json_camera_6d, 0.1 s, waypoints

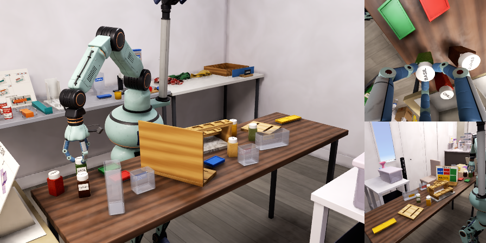R -415 150 1361, 2 95 32, -32 30 -90, 34, tips 0 -25 146, 22 12 146, -22 12 146. Base. Camera 1470, -2 -95 -31
{"arm": {"position": [-0.415, 0.150, 1.361], "rotation": [0.946, 0.087, -0.312, -0.323, 0.303, -0.896], "gripper": 0.034, "thumb": [0.000, -0.025, 0.146], "index": [0.022, 0.012, 0.146], "middle": [-0.022, 0.012, 0.146]}, "base": [0.000, 0.000, 0.000]}

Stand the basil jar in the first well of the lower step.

{"arm": {"position": [-0.399, 0.127, 1.369], "rotation": [0.939, 0.090, -0.331, -0.343, 0.294, -0.892], "gripper": 0.020, "thumb": [0.000, -0.017, 0.142], "index": [0.010, 0.006, 0.141], "middle": [-0.010, 0.007, 0.141]}, "base": [0.000, 0.000, 0.000]}
